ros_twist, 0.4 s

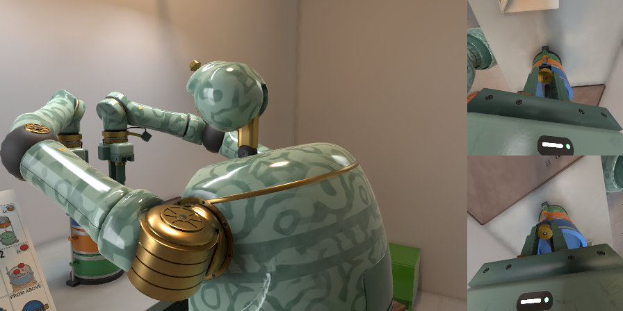R 593 -119 222, 0 -1 -100, -96 29 0, 26. L 594 33 224, -1 0 -100, 94 -34 -1, 25. Base. Camera -214 641 462, 50 -86 -14, -86 -50 1

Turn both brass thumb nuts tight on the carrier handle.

right_twist: {linear: {x: 0.002, y: -0.002, z: 0.000}, angular: {x: -0.01, y: 0.01, z: -0.99}}
right_gripper: {position: 0.041}
left_twist: {linear: {x: 0.000, y: 0.000, z: 0.000}, angular: {x: -0.01, y: -0.01, z: -1.01}}
left_gripper: {position: 0.040}
cmd_vel: {linear: {x: 0.000, y: 0.000}, angular: {z: 0.000}}
